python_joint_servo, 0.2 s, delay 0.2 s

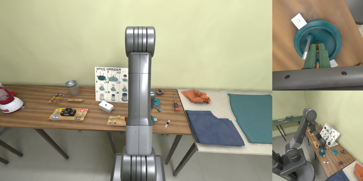R joints -1 44 110 -1 26 -58, 439 -60 41, 0 -1 -100, -86 51 0, 5. Torso joints 487. Base. Camera -86 3 738, 77 3 -64, 4 -100 0
arm.servo_j([-0.018, 0.775, 1.913, -0.013, 0.454, -1.007])
arm.gripper.move(0.005)
torso.move(0.487)
base.move(0.000, 0.000, 0.000)

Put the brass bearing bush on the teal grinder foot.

arm.servo_j([-0.019, 0.679, 1.909, -0.015, 0.559, -1.004])
arm.gripper.move(0.008)
